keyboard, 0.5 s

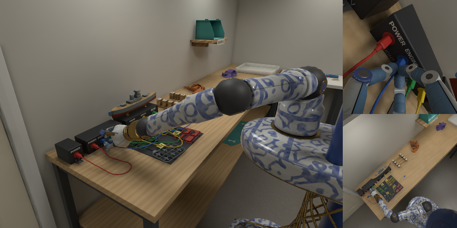R -269 471 788, -72 49 49, 28 -44 86, 2, tips 0 -13 147, 4 3 146, -9 4 146. Base. Camera 514, 0 41 91, 100 0 0

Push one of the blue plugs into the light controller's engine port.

> z25 thumb 0 -14 0 index 16 8 0 middle -9 7 0
